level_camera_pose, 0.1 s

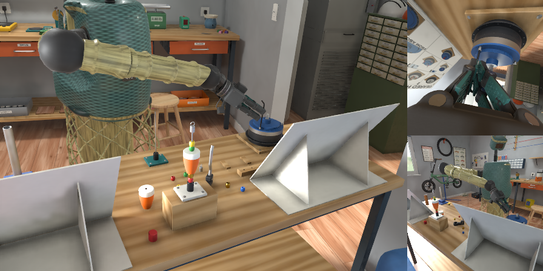R 221 470 1172, 82 57 7, -9 1 100, 3. Camera 613, 2 44 90, 100 -5 0
R555617543582557507491501600003

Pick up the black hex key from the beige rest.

R555618543582557507491500600000
